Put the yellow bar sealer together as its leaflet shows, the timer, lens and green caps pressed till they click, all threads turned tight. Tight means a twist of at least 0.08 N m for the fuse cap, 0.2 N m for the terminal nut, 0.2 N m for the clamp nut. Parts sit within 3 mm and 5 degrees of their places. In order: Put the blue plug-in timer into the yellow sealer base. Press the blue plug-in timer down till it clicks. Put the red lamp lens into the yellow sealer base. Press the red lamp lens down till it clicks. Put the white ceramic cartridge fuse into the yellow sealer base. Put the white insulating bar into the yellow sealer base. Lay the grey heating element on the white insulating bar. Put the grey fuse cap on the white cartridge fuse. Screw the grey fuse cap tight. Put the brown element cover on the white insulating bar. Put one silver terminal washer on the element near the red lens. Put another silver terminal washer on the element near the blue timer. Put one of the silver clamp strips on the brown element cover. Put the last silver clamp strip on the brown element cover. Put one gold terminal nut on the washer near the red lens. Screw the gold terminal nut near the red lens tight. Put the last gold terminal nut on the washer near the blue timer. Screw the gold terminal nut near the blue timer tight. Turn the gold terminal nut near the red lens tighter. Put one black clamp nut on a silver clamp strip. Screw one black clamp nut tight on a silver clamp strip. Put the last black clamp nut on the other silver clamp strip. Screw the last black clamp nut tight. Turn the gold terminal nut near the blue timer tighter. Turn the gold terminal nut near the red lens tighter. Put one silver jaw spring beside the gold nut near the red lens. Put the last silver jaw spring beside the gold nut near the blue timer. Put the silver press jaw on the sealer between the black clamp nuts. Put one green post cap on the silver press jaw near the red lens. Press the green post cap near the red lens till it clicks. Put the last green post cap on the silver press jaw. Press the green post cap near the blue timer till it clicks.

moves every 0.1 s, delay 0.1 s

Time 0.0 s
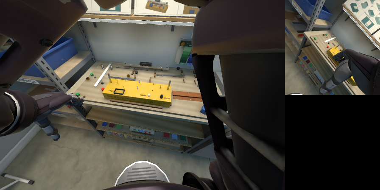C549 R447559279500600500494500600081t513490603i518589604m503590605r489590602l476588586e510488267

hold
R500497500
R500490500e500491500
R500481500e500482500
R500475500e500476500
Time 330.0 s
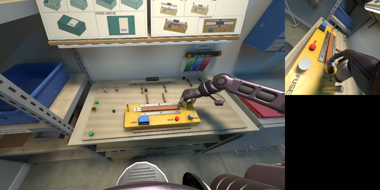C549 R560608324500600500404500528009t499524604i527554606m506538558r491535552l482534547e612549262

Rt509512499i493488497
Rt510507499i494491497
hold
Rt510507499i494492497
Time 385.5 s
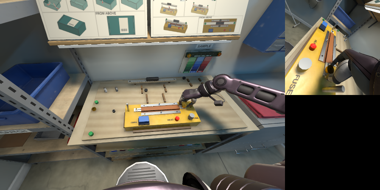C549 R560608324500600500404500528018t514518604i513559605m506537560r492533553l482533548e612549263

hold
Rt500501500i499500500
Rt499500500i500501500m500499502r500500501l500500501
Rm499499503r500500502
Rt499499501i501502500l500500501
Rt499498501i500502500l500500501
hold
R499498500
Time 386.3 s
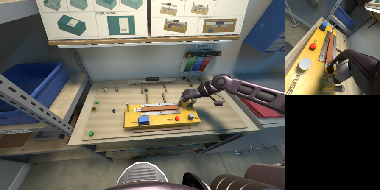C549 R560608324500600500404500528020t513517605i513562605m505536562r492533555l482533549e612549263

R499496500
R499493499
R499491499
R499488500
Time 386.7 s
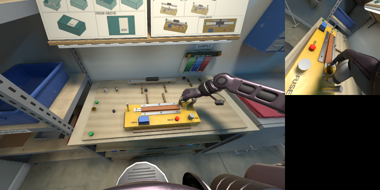C549 R560606324500600500404500528020t513516605i513562605m505536562r492533555l482533549e612549262

R499485500
R499488500
R499493499
hold
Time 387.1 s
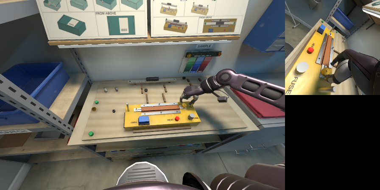C549 R560602324500600500404500528020t513516605i513562605m505536562r492533555l482533549e612548262

hold
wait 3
R498490500
R495480501500501500500
R487476503500504500500
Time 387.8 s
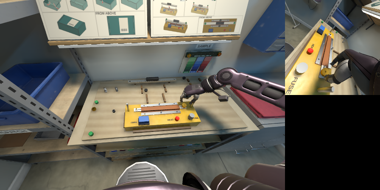C549 R560598324500600500404500529020t513516605i513562605m505536562r492533555l482533549e612548261

R478482505500508500500
R465490509500513500500
R455498512500517500500e488487523
R449503514500518500500e483485530
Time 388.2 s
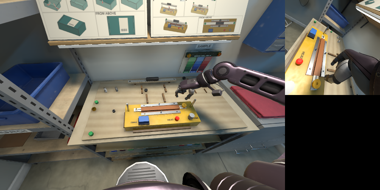C549 R548594328500600500410500543020t513516605i513562605m505536562r492533555l482533549e609544268

R448504514500519500500e479487534
R446505514500520500500e473486538
R446505514501520500500
R447505514501519500500
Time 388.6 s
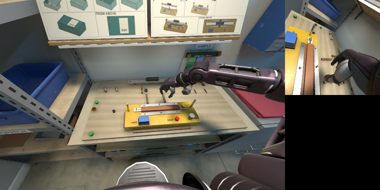C549 R528596334501600499424501565020t513516605i513562605m505536562r492533555l482533549e599538282

R450504514501519501500
R459504511501516501500
R469503508501512501500
R482501504500507500500
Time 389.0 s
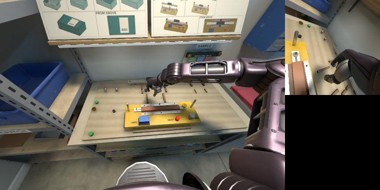C549 R512597338500600500439500580020t513516605i513562605m505536562r492533555l482533549e586537295

hold
hold
hold
hold
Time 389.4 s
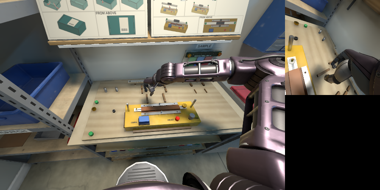C549 R510597339500600500442500581020t513516605i513562605m505536562r492533555l482533549e584537296

hold
B499506500
B498517500
B497530500
B495542500
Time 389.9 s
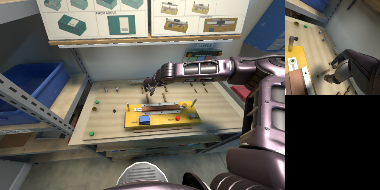C549 R509597339500600500441500581020t513516605i513562605m505536562r492533555l482533549e580537296

B494552500
B493560500
B492563500
B492567500
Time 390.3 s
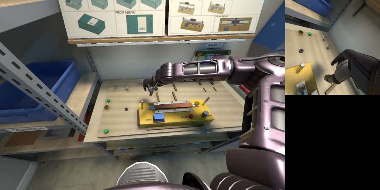C549 R509597339500600500441500581020t513516605i513562605m505536562r492533555l482533549e581537296

B492567500
B492564500
B492560501
B494551501
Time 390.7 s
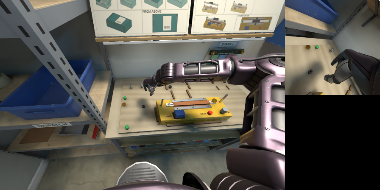C549 R510597339500600500441500581020t513516605i513562605m505536562r492533555l482533549e582537295

B495542500
B497531500
B498519500
hold
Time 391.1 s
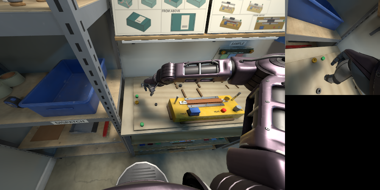C549 R510597339501600500442500581020t513516605i513562605m505536562r492533555l482533549e585537296

hold
hold
R500500499
hold
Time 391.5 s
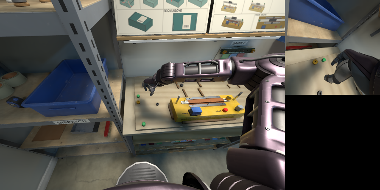C549 R510597339500600500441500581020t513516605i513562605m505536562r492533555l482533549e584537296

hold
hold
hold
hold
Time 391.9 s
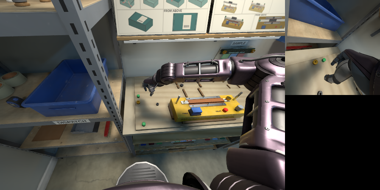C549 R510597339500600500441500581020t513516605i513562605m505536562r492533555l482533549e585537296

hold
R493505500t500499500i500502500
R487511502500501500500t500498500i500503500
R479519505
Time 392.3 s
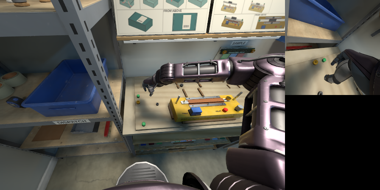C549 R508599339500600500442500581022t513516605i513563605m505536562r492533555l482533549e582538298

R474523506500502500500
R470526506500502500500
R470526506500502500500
R475522505
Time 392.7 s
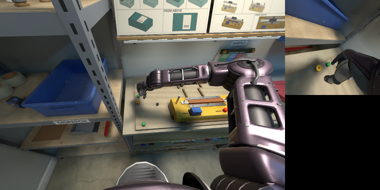C549 R497609342500600499444501583023t513515605i513565605m505536562r492533555l482533549e572544304

R482516503501501500500
R490508501
R496503500
hold
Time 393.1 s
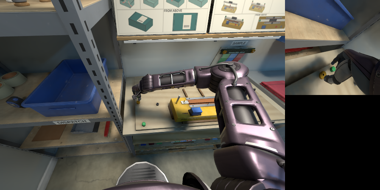C549 R493614344500600500444500583024t513515605i513565605m505536562r492533555l482533549e568548307

hold
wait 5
R501507499
R502514499e501508500
R503522499e500512501
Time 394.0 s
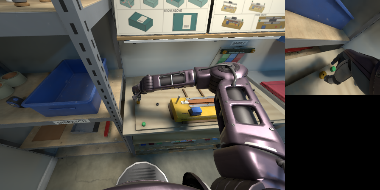C549 R493616344500600500444500583024t513515605i513565605m505536562r492533555l482533549e568550307

R503523499500501500500
R502520499
R500514499
R499509499
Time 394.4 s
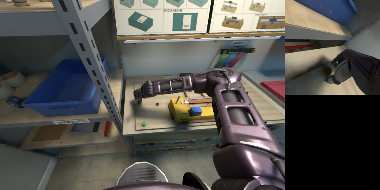C549 R494624344500600500445500584024t513515605i513565605m505536562r492533555l482533549e568554307

R499507499
hold
hold
hold
